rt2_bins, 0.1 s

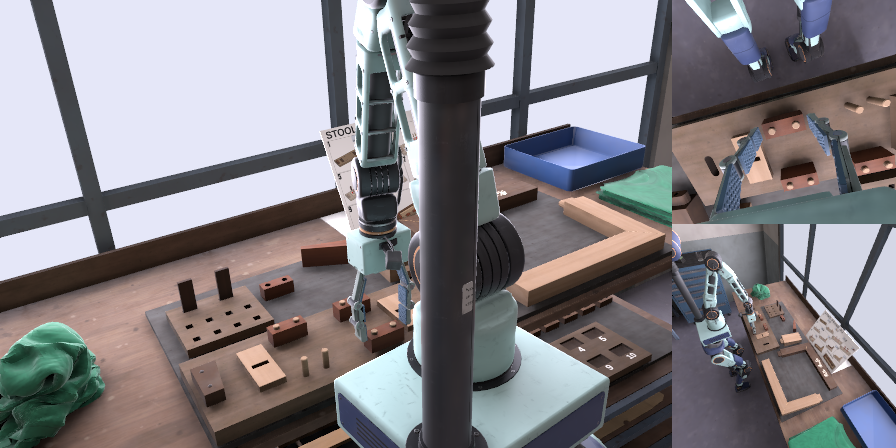R 293 -66 89, -1 0 -100, 10 100 0, 80. Base. Camera -449 490 731, 76 -49 -43, -56 -82 -7

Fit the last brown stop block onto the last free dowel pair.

0 137 129 132 128 128 128 89 128 128 128
